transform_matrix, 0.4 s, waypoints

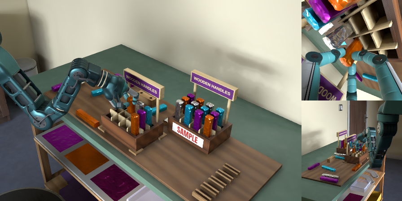R 433 -344 145, 57 -1 -82, -40 87 -29, 21, tips 0 -24 152, 8 4 150, -21 12 152. Base. Camera -261 -1127 834, 61 58 -55, 70 -71 2
matrix: -0.719 -0.404 0.565 0.433 -0.495 0.869 -0.008 -0.344 -0.488 -0.286 -0.825 0.145; gripper: 0.021; thumb: 0.000 -0.024 0.152; index: 0.008 0.004 0.150; middle: -0.021 0.012 0.152
base: 0.000 0.000 0.000

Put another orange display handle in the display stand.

matrix: -0.720 -0.405 0.563 0.433 -0.494 0.869 -0.008 -0.344 -0.487 -0.284 -0.826 0.144; gripper: 0.024; thumb: 0.000 -0.025 0.152; index: 0.010 0.005 0.151
